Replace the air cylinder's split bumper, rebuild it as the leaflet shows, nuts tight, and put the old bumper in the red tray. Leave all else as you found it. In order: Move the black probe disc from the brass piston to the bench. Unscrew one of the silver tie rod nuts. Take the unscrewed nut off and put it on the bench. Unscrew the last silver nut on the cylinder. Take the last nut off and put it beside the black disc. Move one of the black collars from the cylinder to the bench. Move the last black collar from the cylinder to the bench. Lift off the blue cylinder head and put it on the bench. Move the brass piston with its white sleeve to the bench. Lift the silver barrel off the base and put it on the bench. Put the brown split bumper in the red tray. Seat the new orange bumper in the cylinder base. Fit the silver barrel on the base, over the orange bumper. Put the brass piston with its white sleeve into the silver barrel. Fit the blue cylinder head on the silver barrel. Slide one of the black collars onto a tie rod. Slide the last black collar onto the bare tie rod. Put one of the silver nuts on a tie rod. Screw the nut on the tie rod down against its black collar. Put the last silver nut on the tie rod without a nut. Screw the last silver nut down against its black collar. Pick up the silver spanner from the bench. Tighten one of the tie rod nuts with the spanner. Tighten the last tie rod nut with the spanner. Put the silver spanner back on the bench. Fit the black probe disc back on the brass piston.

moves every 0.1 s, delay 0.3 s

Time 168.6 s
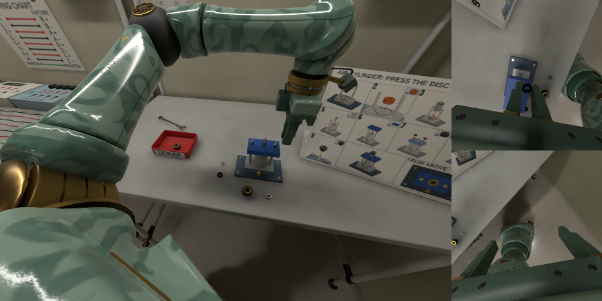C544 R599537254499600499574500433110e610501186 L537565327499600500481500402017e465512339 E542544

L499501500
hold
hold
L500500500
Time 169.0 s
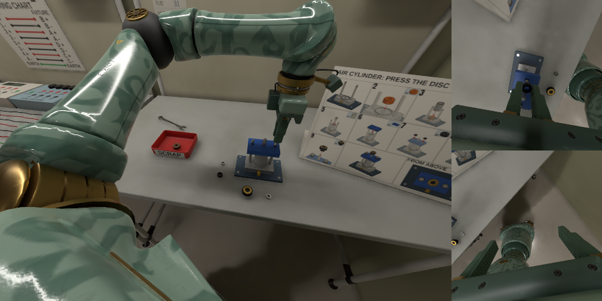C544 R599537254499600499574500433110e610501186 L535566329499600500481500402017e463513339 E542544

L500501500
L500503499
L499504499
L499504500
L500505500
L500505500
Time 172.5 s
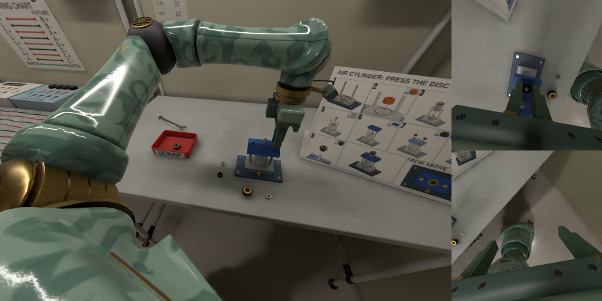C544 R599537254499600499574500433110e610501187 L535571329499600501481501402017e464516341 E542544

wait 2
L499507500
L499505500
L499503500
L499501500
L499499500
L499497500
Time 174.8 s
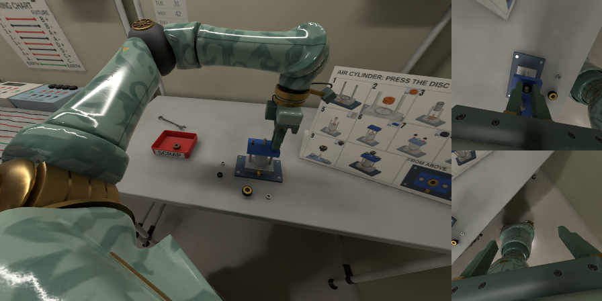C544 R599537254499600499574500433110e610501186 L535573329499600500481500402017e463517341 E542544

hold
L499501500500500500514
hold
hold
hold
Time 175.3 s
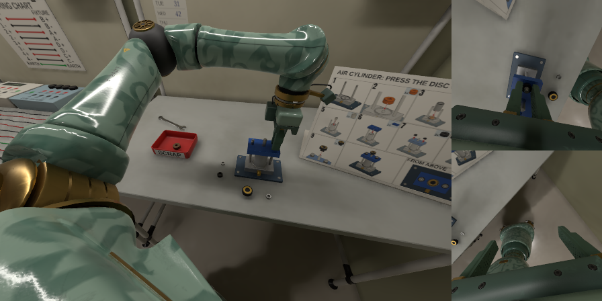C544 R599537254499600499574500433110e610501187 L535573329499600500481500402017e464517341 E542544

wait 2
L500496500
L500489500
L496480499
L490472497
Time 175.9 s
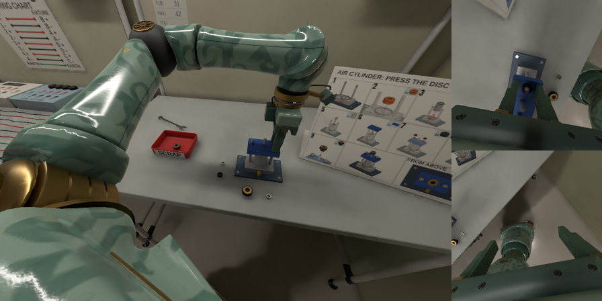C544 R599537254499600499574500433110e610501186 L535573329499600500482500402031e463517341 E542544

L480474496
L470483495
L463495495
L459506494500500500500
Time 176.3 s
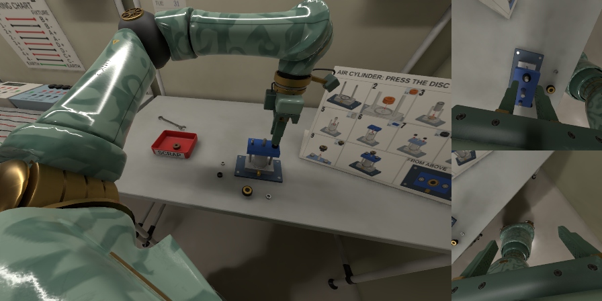C544 R598537254499600499574500433110e609501187 L530563328499600501482500402031e459512339 E542544

L459518494
L462529495
L465538495
L466544495
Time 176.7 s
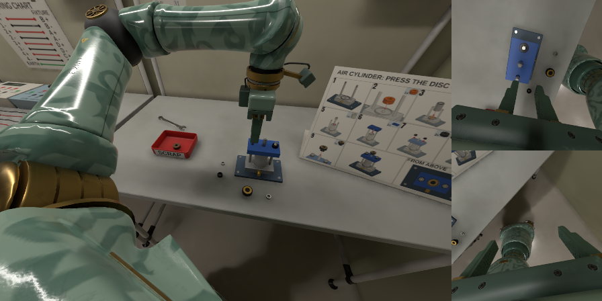C544 R599537254499600499574500433110e610501187 L514565326500600501481501402031e443514340 E542544

L469544495
L474539496
L483531497
L492523499
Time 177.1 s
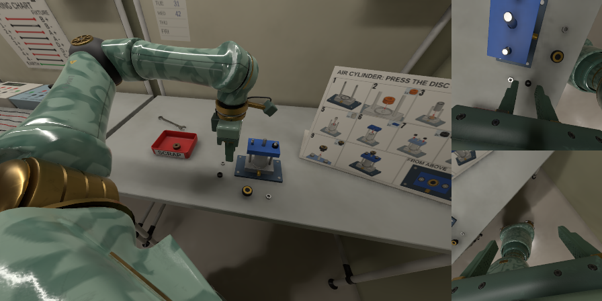C544 R599537254499600499574500433110e610501186 L500583324500600501481500402031e429526340 E542544

L497514499
L499506499
hold
hold
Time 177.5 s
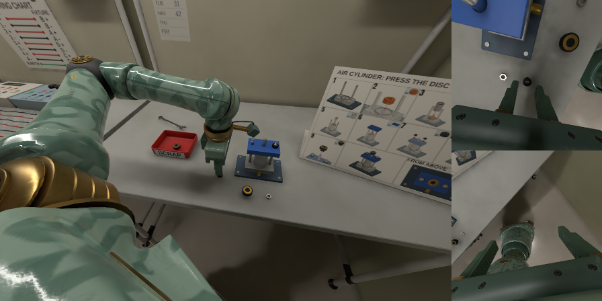C544 R599537254499600499574500433110e610501186 L495593324500600500481500402031e425532340 E542544

hold
L499504500
L499509500
L498512499
L498511499
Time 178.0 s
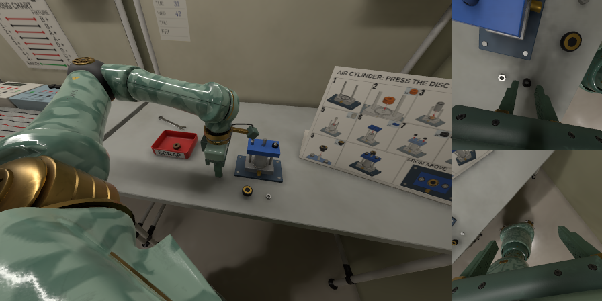C544 R599537254499600499574500433110e610501187 L495594323500600500481500402031e425532340 E542544

L499507499
hold
hold
hold
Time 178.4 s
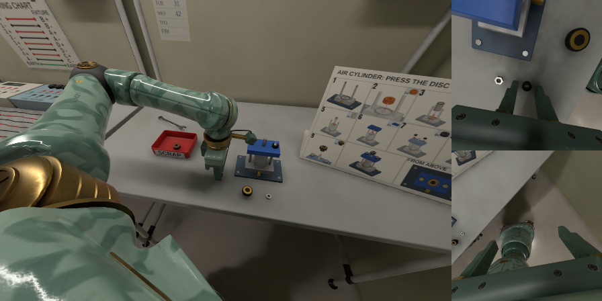C544 R599537254499600499574500433110e610501186 L495599323499600500481500402031e425534340 E542544

L499499500500500500470
hold
hold
L500499499
hold
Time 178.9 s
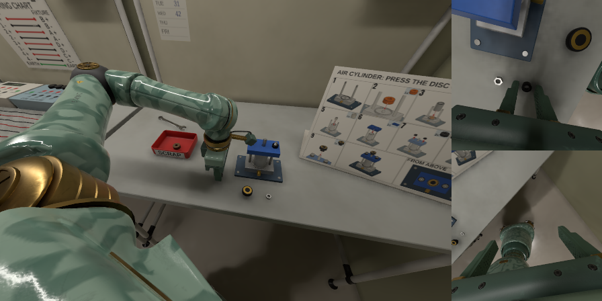C544 R599537254499600499574500433110e610501186 L495599323499600500481500402017e425534340 E542544

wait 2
L502494501
L505485502
L510472503
L514461504
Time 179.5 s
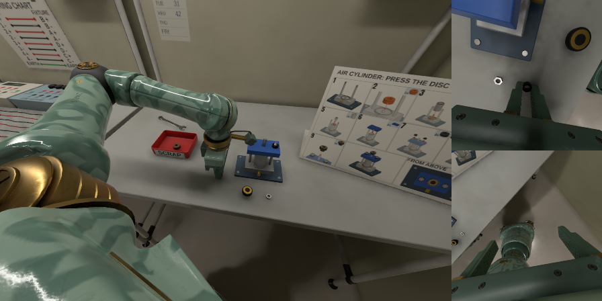C544 R599537254499600499574500433110e610501186 L495598323500600500481500402016e425534340 E542544

L516452505
L517449505
L517454505e516472498
L516463505e516475497
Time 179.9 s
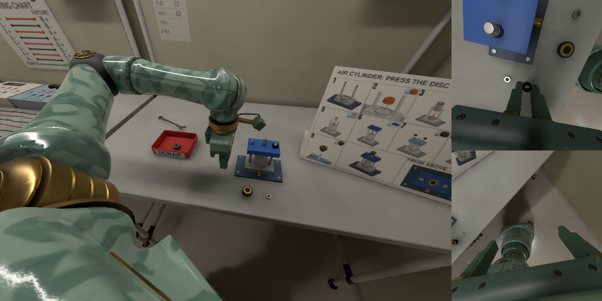C544 R599537254499600499574500433110e610501186 L500582325500600500481500402016e430526341 E542544

L520473507
L524483508
L527491509
L525498508
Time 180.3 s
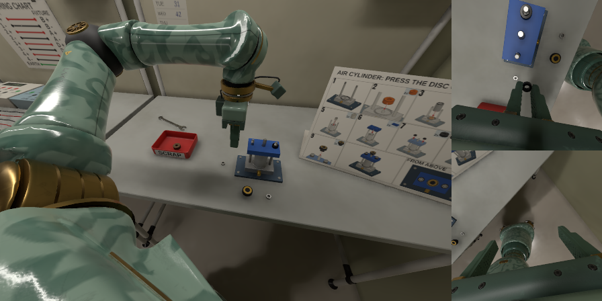C544 R598536254499600499574500433110e610501187 L508566328499600500481500402016e437516340 E542544

L517503506
L509506504
hold
L500501500
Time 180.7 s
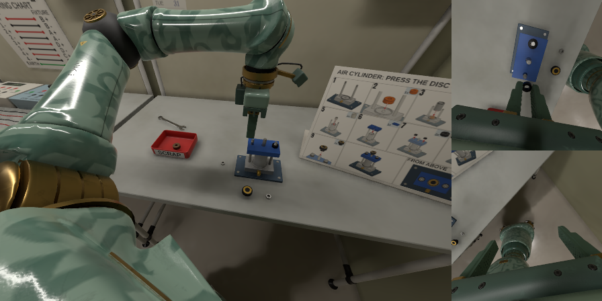C544 R598536254499600499574500433110e609501186 L518564331499600500481500402016e447514340 E542544

hold
hold
hold
L499502499
L499503499
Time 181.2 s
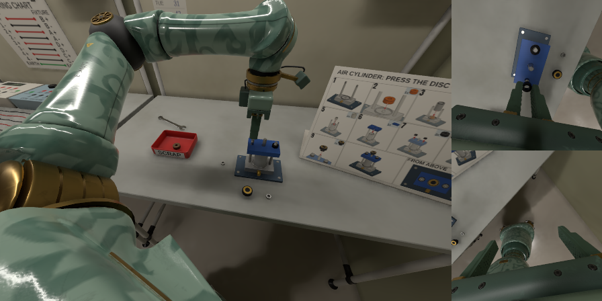C544 R598536254499600499574500433110e609501186 L519565332499600500481500402016e447515341 E542544

L500504499
L500504499
L499505499
L499505500
L500504500
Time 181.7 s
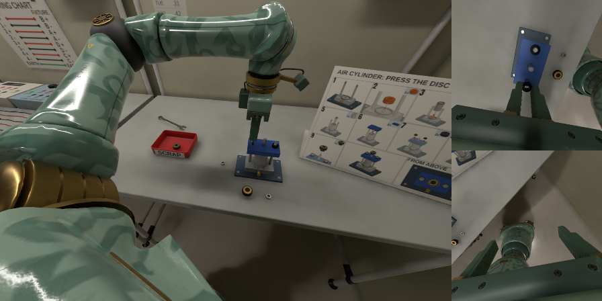C544 R598536254499600499574500433110e610501186 L519567332499600500482500402016e447515341 E542544

L500504500
L500505499
L499505500
L499504500
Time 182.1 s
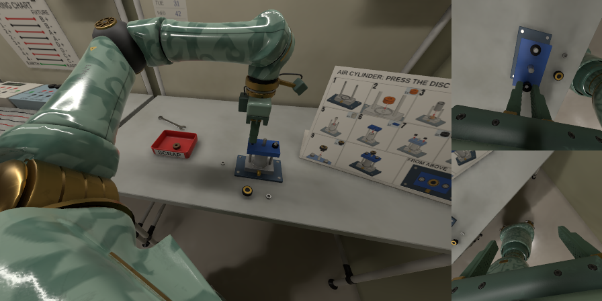C544 R598536254499600499574500433110e610501186 L519569332499600500481500402016e447517341 E542544

L499506500
L500508500
L499509500
L499510500
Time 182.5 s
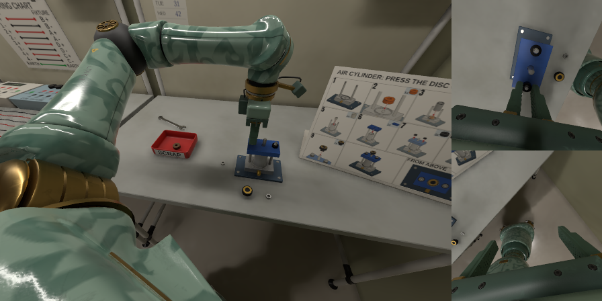C544 R598536254499600499574500433110e610501187 L519570332500600501481501402016e447517342 E542544

hold
L500505500
hold
L500499499
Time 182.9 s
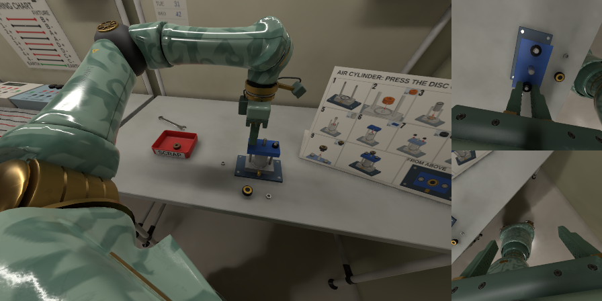C544 R599537254499600499574500433110e610501187 L519572332499600501481501402016e447518342 E542544

hold
hold
hold
L500500500500500500512
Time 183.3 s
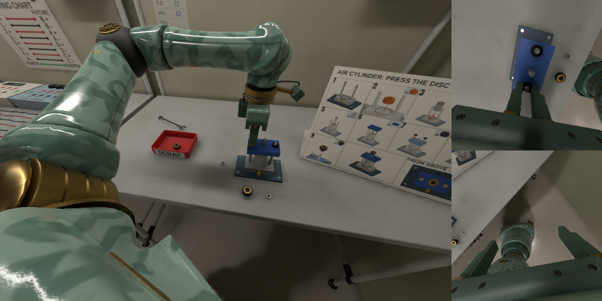C544 R598536254499600499574500433110e610501186 L519572332499600501482500402016e447518342 E542544

hold
hold
hold
hold
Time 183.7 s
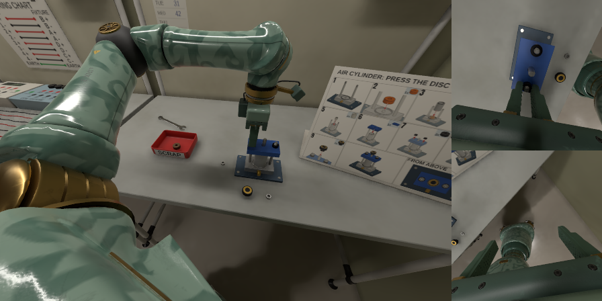C544 R598536254499600499574500433110e610501186 L519572332499600500482500402028e447518342 E542544

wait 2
L499494499
L500487499
L502479493500493500500
L505475486500485500500
L509482477500475500500
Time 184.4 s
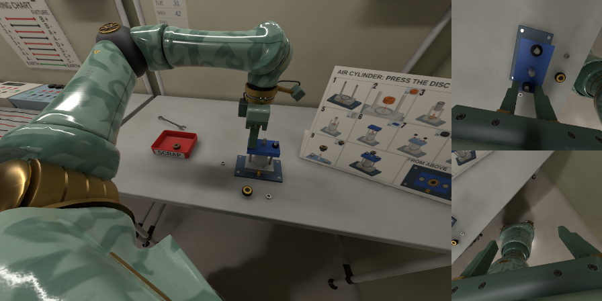C544 R598536254499600499574500433110e609501186 L519571331499600500481500402028e447517341 E542544

L512494470500467500500
L513509468500466500500
L511521471500469500500
L509535475500472499500
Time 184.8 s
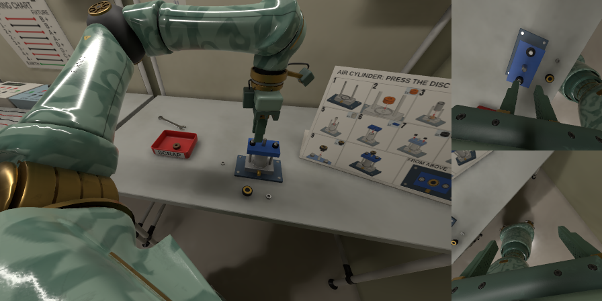C544 R598536254499600499574500433110e610501187 L522563325499600501509501400028e452508338 E542544

L509545477499474499500
L509549478499476499500
L508549479500477499500
L506540483500482500500
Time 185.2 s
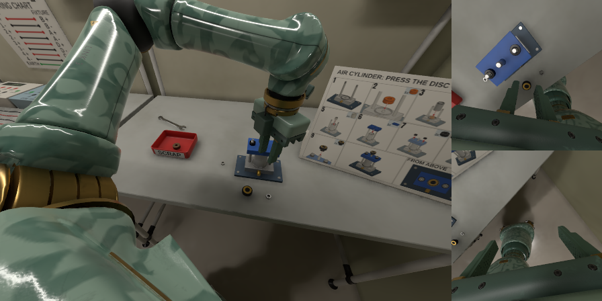C544 R598536254499600499574500433110e610501187 L526574313499600501552501414028e461507337 E542544

L504526488500489500500
L502513494500494499500
hold
hold
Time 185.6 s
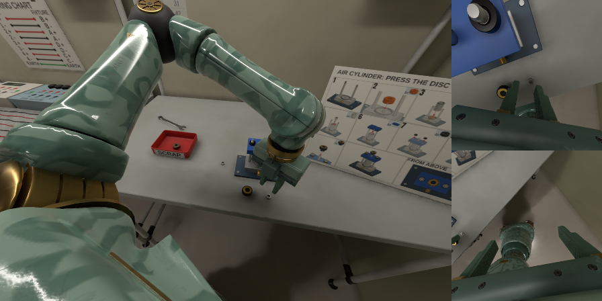C544 R598536254499600499574500433110e609501186 L529592305498600501575502433028e471511337 E542544

hold
L500504499500501500496
L500509499
L500511500
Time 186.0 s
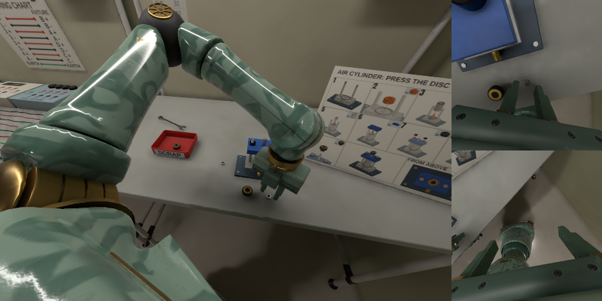C544 R598536254499600499574500433110e610501186 L530595304499600501577501436028e472512337 E542544

L499510500
hold
hold
L500500500
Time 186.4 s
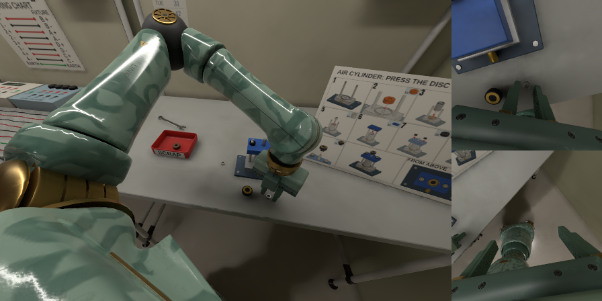C544 R598536254499600499574500433110e609501186 L530598304499600501576501436024e473514338 E542544

L500500500
hold
hold
L500499499500500500476
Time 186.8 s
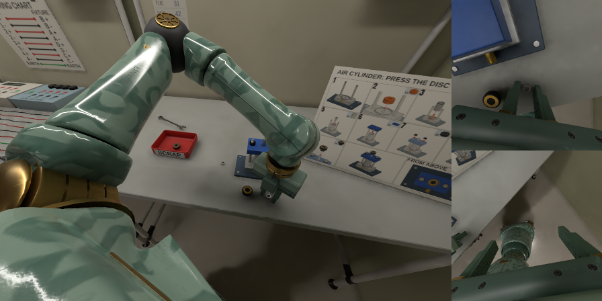C544 R598536254499600499574500433110e609501186 L530599304499600501576501436024e473515338 E542544

hold
hold
hold
L499500500
hold
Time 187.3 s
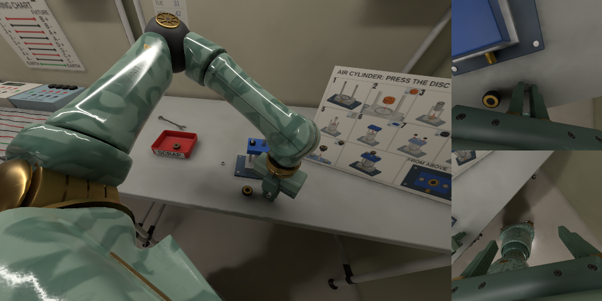C544 R598536254499600499574500433110e609501186 L530599304499600501576501436012e473515338 E542544

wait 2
L500493502500498500500
L501485505500495500500
L502472509500491500500
L502460513500488500500
L503452516500485500500
L503449517500484500500
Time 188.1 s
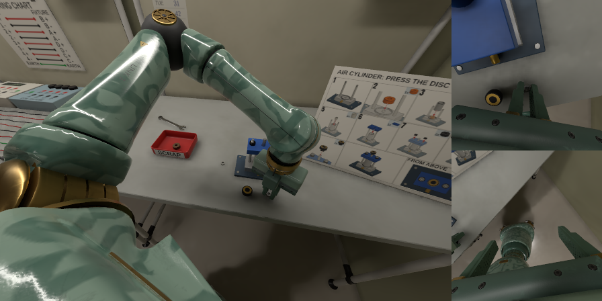C544 R598536254499600499574500433110e609501186 L530595305499600500580501439012e471511337 E542544

L503453516500484500500
L503462515500485500500
L504473520500481500500
L505482525500476500500e498495497
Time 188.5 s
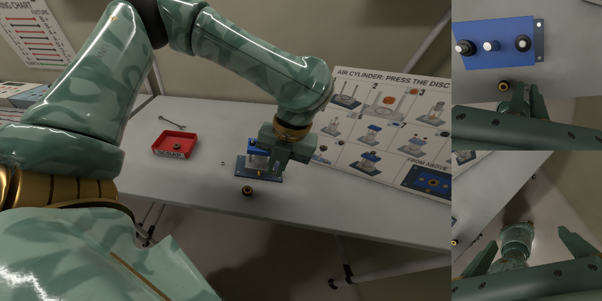C544 R598536254499600499574500433110e610501186 L532575313500600500591500458012e464500333 E542544

L505491528500475500500e501503502
L505498526500476500500e502508505
L503503518501483500500e502510506
L501506509501491500500e502509505
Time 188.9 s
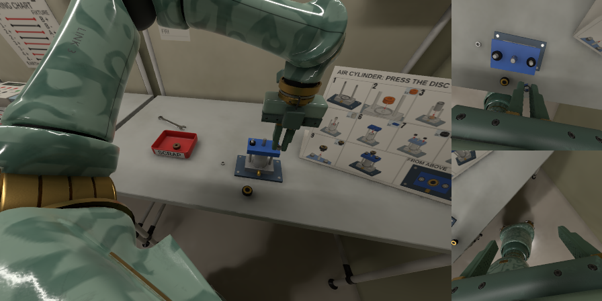C544 R598536254499600499574500433110e610501187 L534564322500600500599500488012e463497331 E542544

L500504503e501505503
L500501501500499500500
hold
hold
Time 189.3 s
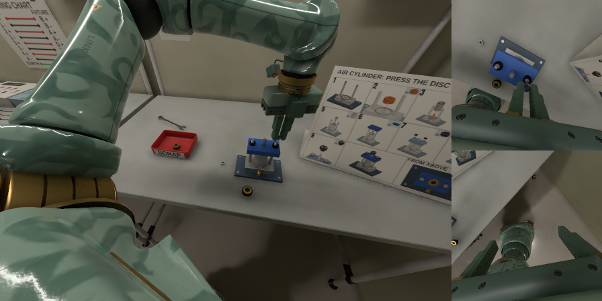C544 R598536254499600499574500433110e609501186 L535566328499600500600501509012e463500333 E542544

hold
L499501499
L499503499
L499504500
L500504501
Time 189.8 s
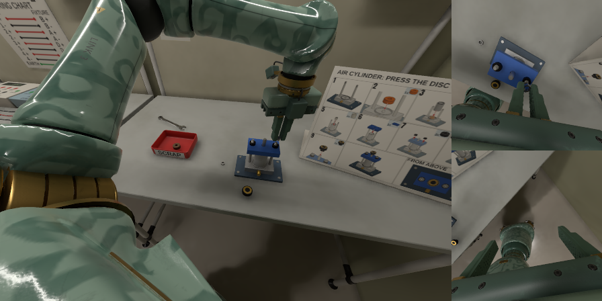C544 R598537254499600499574500433110e610501186 L535566329499600500600501510012e463501333 E542544

L500505500
L500505500
L499504500
L499503500
